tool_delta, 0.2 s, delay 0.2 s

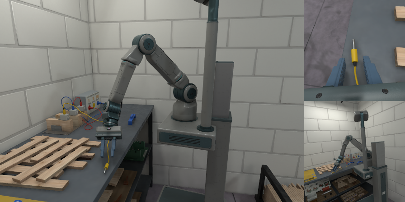R -191 421 752, 2 71 -71, -100 0 -3, 32. Base. Camera 467, 0 24 97, 100 0 0

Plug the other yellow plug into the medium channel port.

R498500534500500500500 B500500500
